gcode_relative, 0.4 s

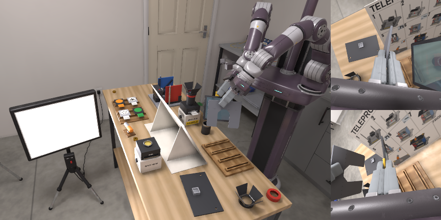R 519 -34 316, 74 -3 -67, -49 -72 -50, 3. L 619 64 343, 49 -26 -83, -72 -66 -21, 7. Base. Camera 1326 563 810, -53 -66 -53, -79 61 4

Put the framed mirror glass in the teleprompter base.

T1 G91 G1 X0.6 Y-36.7 Z52.3 A11.7 B-5.1 C-6.7 S0.0
T2 G91 G1 X0.0 Y0.0 Z0.0 A0.0 B0.0 C0.0 S0.1
